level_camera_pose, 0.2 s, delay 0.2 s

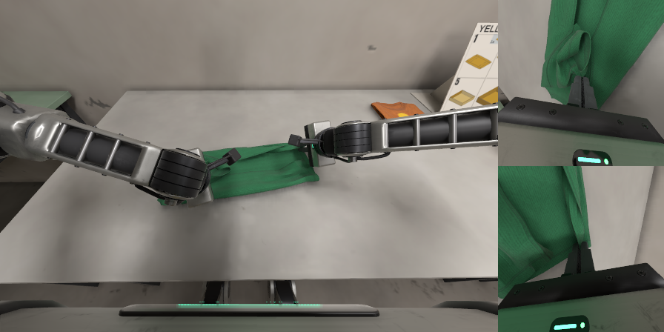R 169 376 376, -15 75 65, -17 -67 73, 4. L -121 366 246, -12 84 53, 26 54 -80, 2. Base. Head 0 52. Camera 401, 0 78 62, 100 0 0
R542594344485575565483433573004 L470591312488584553526554420002 B500500500 E500500

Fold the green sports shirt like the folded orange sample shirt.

R542593343485575564483434573028 L470590311488584553526554420027
